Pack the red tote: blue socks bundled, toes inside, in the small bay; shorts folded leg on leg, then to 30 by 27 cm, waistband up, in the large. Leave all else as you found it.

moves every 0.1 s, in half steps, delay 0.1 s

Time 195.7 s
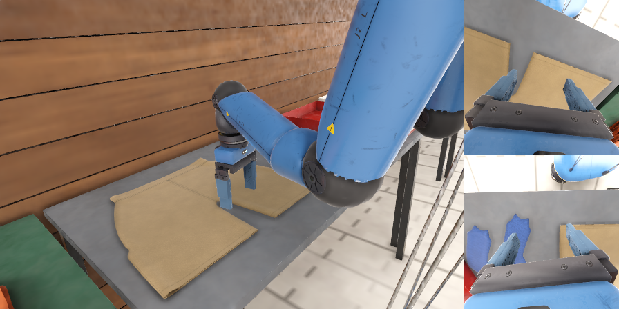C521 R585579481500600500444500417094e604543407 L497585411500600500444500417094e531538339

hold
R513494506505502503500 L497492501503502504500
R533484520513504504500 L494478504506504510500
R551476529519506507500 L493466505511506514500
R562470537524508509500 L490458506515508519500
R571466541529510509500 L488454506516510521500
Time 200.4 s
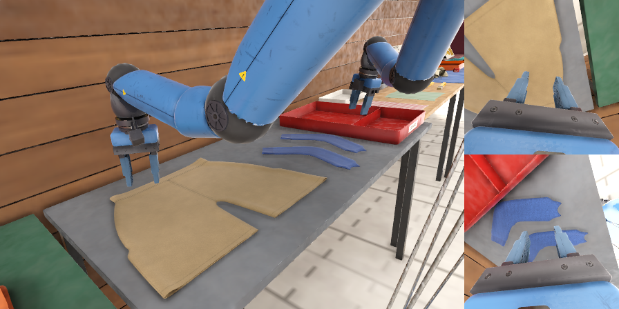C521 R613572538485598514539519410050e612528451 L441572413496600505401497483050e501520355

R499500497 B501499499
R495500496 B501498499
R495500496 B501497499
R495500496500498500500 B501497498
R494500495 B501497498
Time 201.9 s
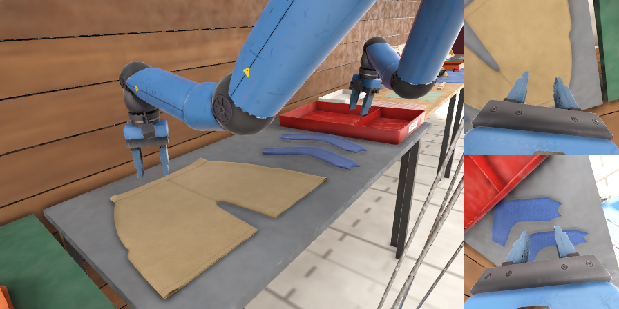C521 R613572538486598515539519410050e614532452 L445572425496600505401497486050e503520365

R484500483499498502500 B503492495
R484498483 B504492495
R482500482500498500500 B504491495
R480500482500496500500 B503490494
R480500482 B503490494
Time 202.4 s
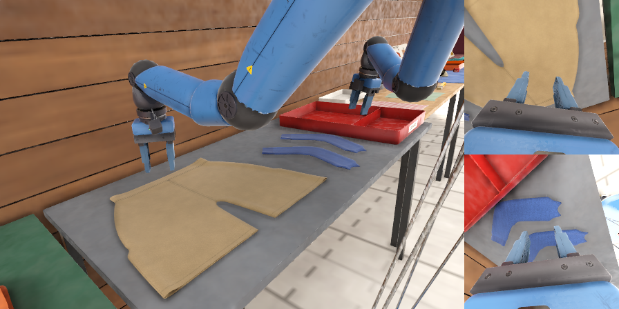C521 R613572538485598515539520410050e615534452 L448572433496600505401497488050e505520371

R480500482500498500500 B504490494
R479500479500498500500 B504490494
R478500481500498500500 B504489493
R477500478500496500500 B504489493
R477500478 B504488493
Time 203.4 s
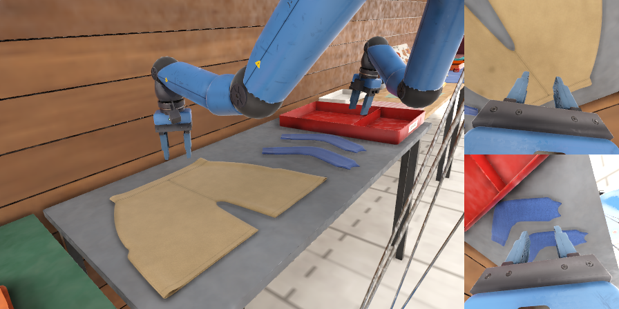C521 R614572538485598515539520410050e620539453 L456572453496600505400497493050e510520389

R472500475500496500500 B505486492
R473500474500496500500 B505486492
R473498474499496502500 B505486491
R473498474499496502500 B505486491
R471500473500496500500 B505486491
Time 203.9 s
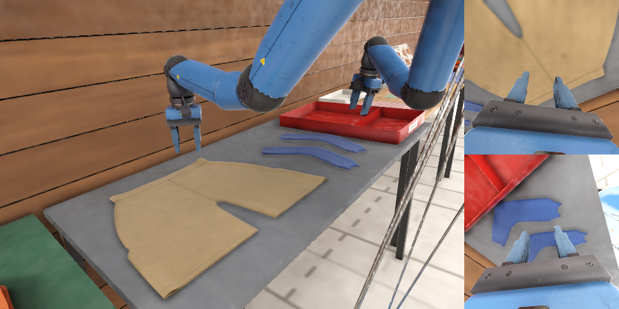C521 R614572538485598514539519410050e623540454 L462572465496600505400497497050e513520400

R470500470 B505485491
R469500472500496500500 B506485491
R469500472 B506485491
R469500472500496500500 B506485491
R468500469 B505484491
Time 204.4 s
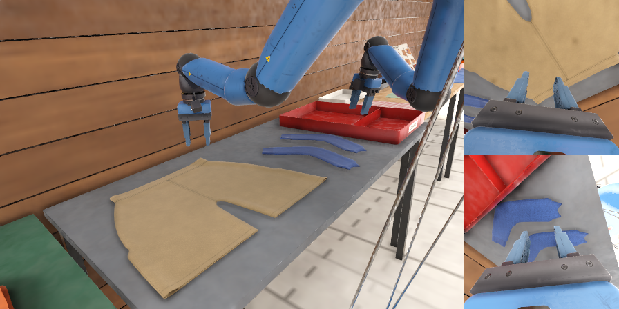C521 R614572538486598515539519410050e627542454 L468572478497600505400497500050e517520411

R468500469499496502500 B505484491
R468500469499496502500 B506484491
R470498470500496500500 B506484490
R468500469500496500500 B506484490
R466500470500496500500 B506484490
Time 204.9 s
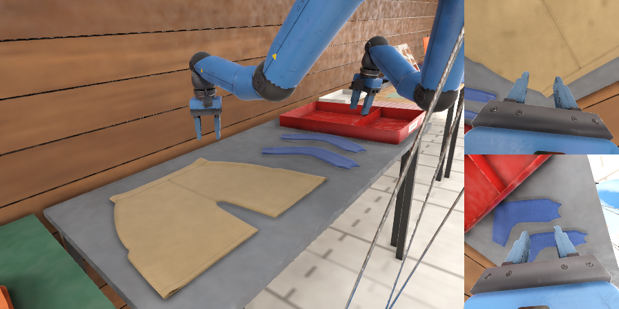C521 R614572538485598515539519410050e633543455 L476572492497600505400497504050e522520423

R466500470499496502500 B506484491
R466500468499496502500 B506484490
R467500467500496500500 B506484490
R466500468500496500500 B506484490
R467498471500496500500 B506483490
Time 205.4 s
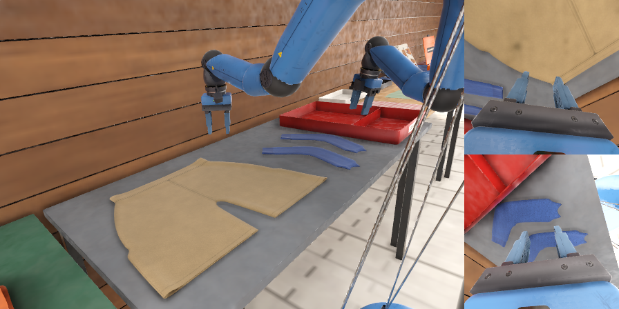C521 R614572538485598515539520410050e640543457 L484572505497600506400497507050e527520434

R466498468500496500500 B506483490
R466500468499496502500 B506483490
R466500468499496502500 B506484490
R466500468500496500500 B506484490
R466500468500496500500 B506484491
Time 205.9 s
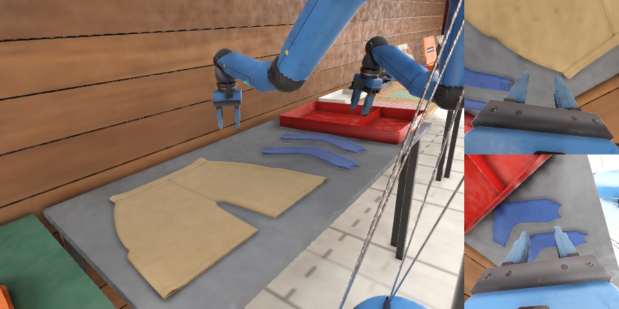C521 R615572538486598515539519410050e648543459 L493572519497600506401497511050e533520446

R466500468499496502500 B506483491
R468500469499496502500 B506483490
R468498469500496500500 B506484490
R467500471500496500500 B506484490
R467500471500496500500 B506484490
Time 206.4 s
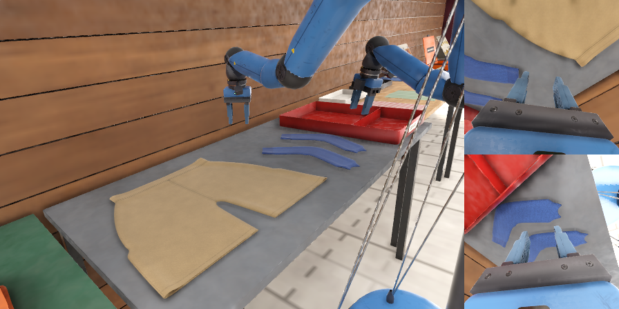C521 R615572539485598515539520410050e657543463 L502572532497600506401497515050e540520458

R468498469499496502500 B506484491
R468498469499496502500 B506485491
R468500469500496500500 B506484490
R468500469500496500500 B505484490
R470500470499496502500 B505485491
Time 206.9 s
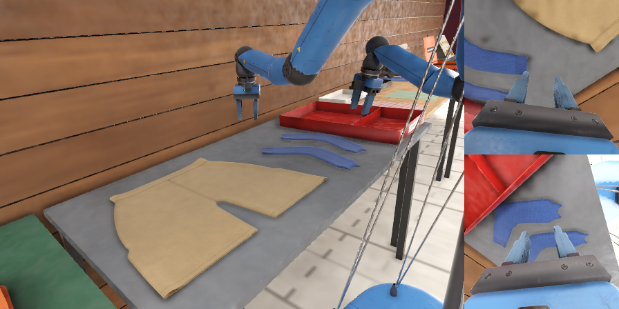C521 R615572539486598515539520410050e666543468 L511572544498600506402497519050e546520468

R471500473499496502500 B506485491
R469498472500496500500 B506485491
R469500472498496499500 B505485492
R469500472498496499500 B505486492
R471500473500496500500 B505486491
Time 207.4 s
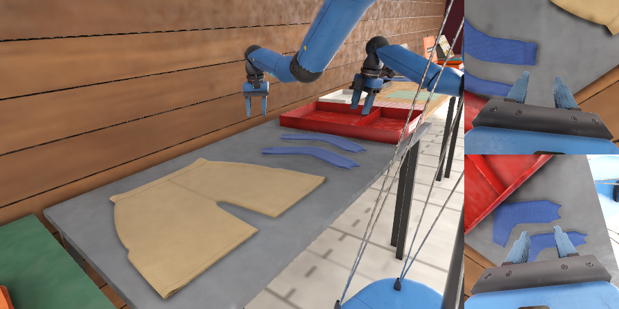C521 R615572539486598514539519410050e673543474 L520572555498600506402497522050e553520478

R473500474499496502500 B505486491
R473498474499496502500 B505486492
R472498475 B505487492
R472500475500498500500 B505487492
R474500476500496500500 B505487492
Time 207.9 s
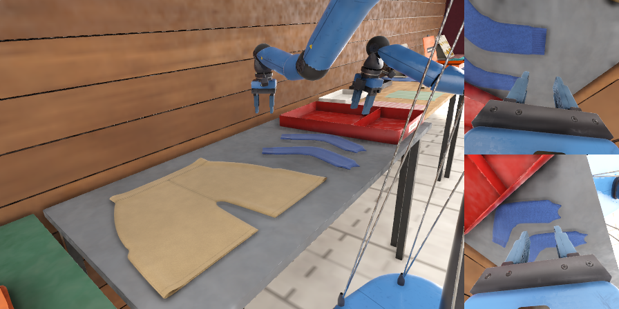C521 R615572539485598515539519410050e680543481 L529572565498600506403497525050e559520487

R474500476 B505487493
R476500475499498502500 B505488493
R477498478499496502500 B504488493
R475498477500496500500 B504488493
R475500477 B504489493
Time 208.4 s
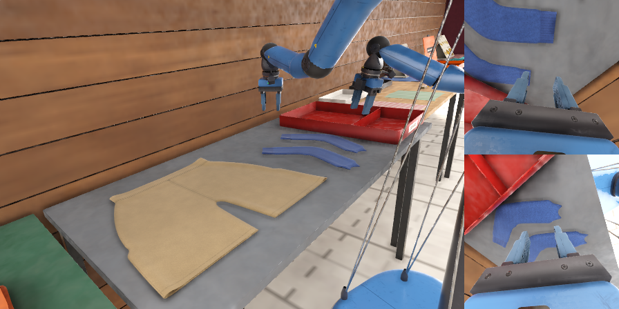C521 R615572539485598515539520410050e685543487 L536572573498600506404497528050e565520495

R479500479500498500500 B504490493
R478500481 B504490494
R478498481500496500500 B504489494
R480498482 B504490494
R484500483 B503491494
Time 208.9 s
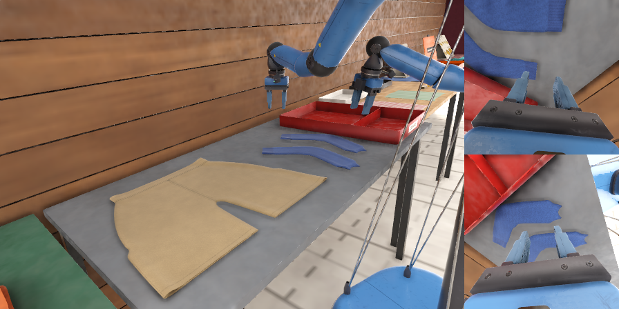C521 R616572539485598515539520410050e689543492 L543572581498600506405497530050e570520501

R482500482499498502500 B503491495
R482500482 B503491495
R484500483500498500500 B503492495
R485500486 B503493495
R485498486498498499500 B503493496
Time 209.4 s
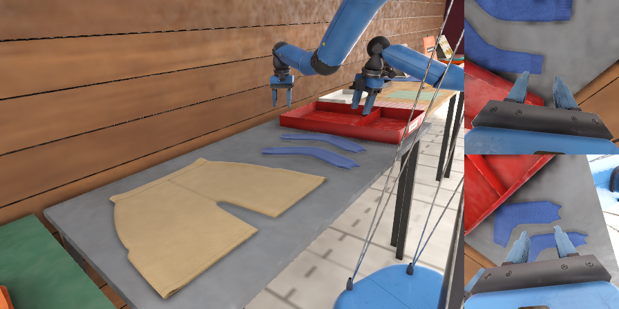C521 R616572539485598515538520410050e691543496 L549572586499600506405497532050e574520507

R485498486 B503493496
R487500489500498500500 B502493496
R490500489 B502494496
R490498489 B502495497
R489498490500498500500 B502495497
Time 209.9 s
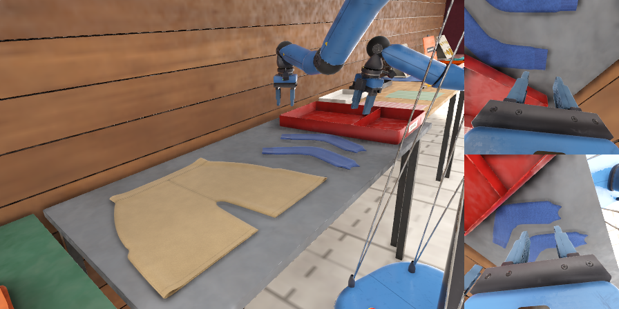C521 R616572539485598515538519410050e692543499 L554572590499600506406497533050e577520510

R488500492 B502495497
R491500491 B502496498
R493500492 B501497498
R494500495499498502500 B501497498
R495498496 B501497498
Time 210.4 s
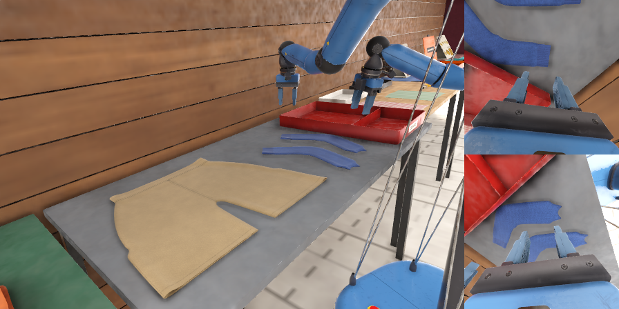C521 R616572539485598514539519410050e693543501 L556572593499600506406497534050e579520513

R496498494
B500498499
hold
R498500499
hold
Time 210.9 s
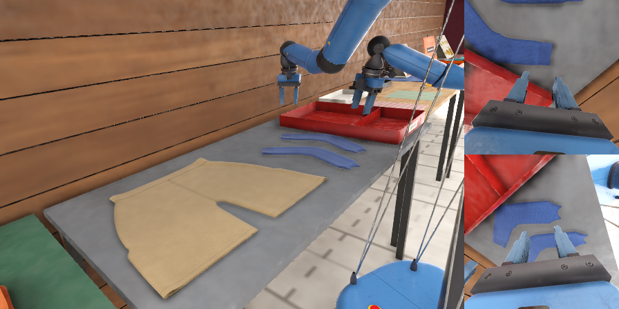C521 R616572539485598514539519410050e694543502 L558572594499600506406497534050e580520513

hold
hold
R500504500 L500504500
R500516500e500518500 L500516500e500518500
R500534500e500536500 L500532500e500536500
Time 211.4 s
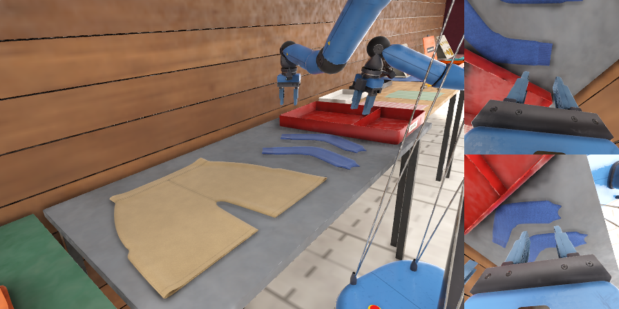C521 R616574539485598514539519410050e694544502 L557574594499600506406497534050e580521513

R500546500e503544499 L500546500e500544500
R500550500e503542499 L500550500e500542500
R500548500e503542499 L500550500e500542500
R500542500e500542500 L501542498e500542500
R500538500e500540500 L500538500e500542500
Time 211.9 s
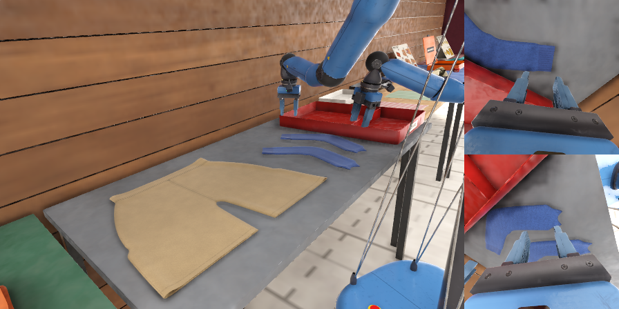C521 R616587539485598514539519410050e694556501 L557587594499600506406497534050e580533513

R501538498e500540500 L500538500e500540500
R500530500e497540501 L500530500e500540500
R500516500e495530502 L500516500e500530500
hold
hold
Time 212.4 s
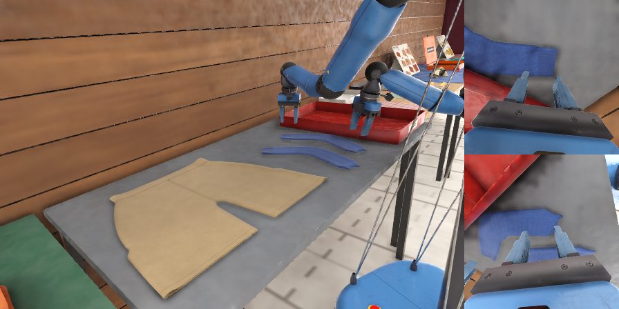C521 R616593539485598514539519410050e694565502 L557593594499600506406497534050e580541514

hold
hold
R500514491497504496500 L495514497497496496500
R499526484494508490500 L488526497494492495500
R496530480492508489500 L483530498493490492500
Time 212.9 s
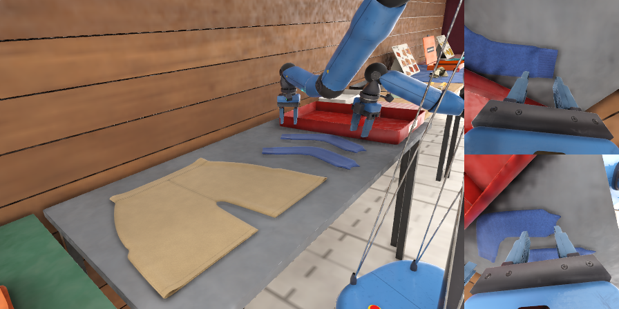C521 R616596537488599512537516408050e693564502 L556596593501600504405499532050e579539515

R496530480492508489500 L483528498493490492500
R497530479492508489500 L484528497495492493500
R498528481494508490500 L487528496494492495500
R499524488496506494500 L492524498
R500520496 L498518499
